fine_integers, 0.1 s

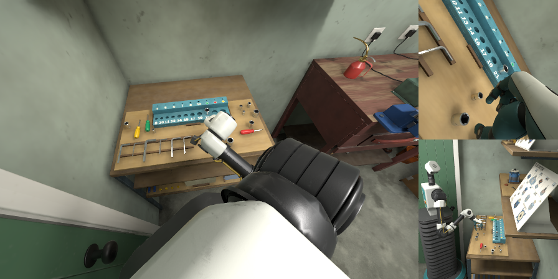R 331 -352 98, -7 -23 -97, 96 -28 0, 23, tips 15 20 124, 15 73 125, 6 44 74, -10 40 66, -21 39 60. Base. Head -43 55. Camera 42 -52 659, 42 -38 -82, -68 -74 0
33110,-35209,9791,23894,17819,-2899,2310,1517,2043,12430,1469,7307,12542,647,4398,7352,-975,4005,6596,-2141,3917,5984,0,0,0,-7451,9662

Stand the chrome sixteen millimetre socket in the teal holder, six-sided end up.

32143,-34622,8107,24194,17233,-3160,2305,1530,2029,12429,1466,7236,12540,638,4427,7327,-979,3999,6587,-2132,3857,5948,15,17,2,-7435,9641
